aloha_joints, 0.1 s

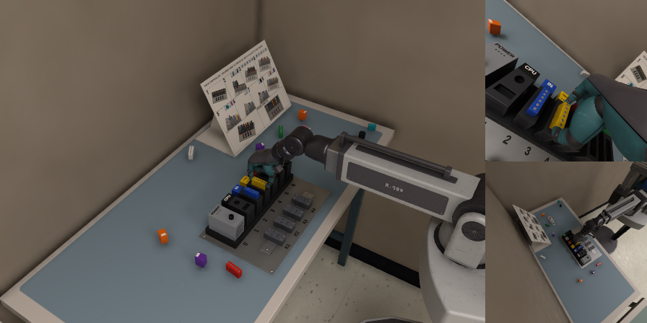R joints 20 87 20 3 -49 -3, 630 -193 112, 2 1 -100, 95 -32 2, 23, tips 14 15 122, 15 74 123, 7 32 70, -8 29 64, -17 31 57. Torso joints 698. Base. Camera 422 902 1142, 18 -74 -65, -97 -25 1
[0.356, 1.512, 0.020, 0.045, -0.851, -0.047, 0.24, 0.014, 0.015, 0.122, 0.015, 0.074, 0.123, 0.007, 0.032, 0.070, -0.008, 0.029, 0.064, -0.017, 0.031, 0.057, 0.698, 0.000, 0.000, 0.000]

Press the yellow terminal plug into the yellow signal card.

[0.356, 1.496, 0.021, 0.044, -0.836, -0.048, 0.08, 0.016, 0.039, 0.116, 0.018, 0.048, 0.118, 0.007, 0.033, 0.070, -0.008, 0.029, 0.062, -0.016, 0.031, 0.058, 0.698, 0.000, 0.000, 0.000]
